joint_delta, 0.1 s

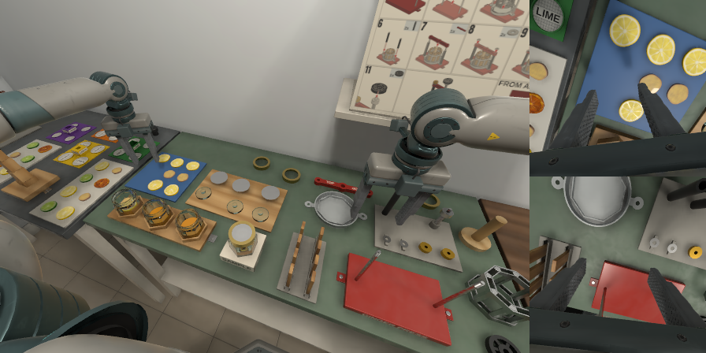R joints 102 34 -98 120 -82 84 -104, 502 -121 158, 0 0 -100, 15 -99 0, 93. L joints 94 76 -100 85 92 -84 39, 539 631 83, -1 -1 -100, 50 -86 0, 61. Torso joints 710. Base. Head 20 45. Camera 131 30 588, 66 24 -71, 34 -94 0

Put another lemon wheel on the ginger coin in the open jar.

R501500500500501500500500 L485422489362517525439500 B500500500
